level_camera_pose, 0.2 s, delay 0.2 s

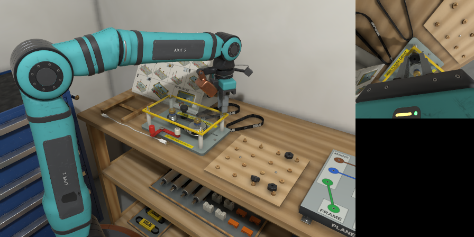R 142 497 902, 0 100 0, 24 0 -97, 27. Camera 612, -2 51 86, 100 5 0
R535624475500600500524500403027

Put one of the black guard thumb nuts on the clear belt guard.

R535625476500600500524500403000
